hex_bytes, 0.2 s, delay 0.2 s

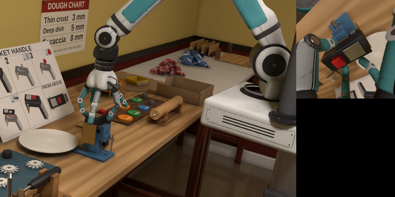R -89 502 1395, 0 100 0, -91 0 42, 60, tips 0 -38 147, 113 -37 129, 22 31 147, -22 31 147, -113 -37 129. Base. Camera 640, 4 29 95, 99 -14 0

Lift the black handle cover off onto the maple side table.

800800800800800800AFB8008268008008008007E67E680081A7E6800800800800800800800
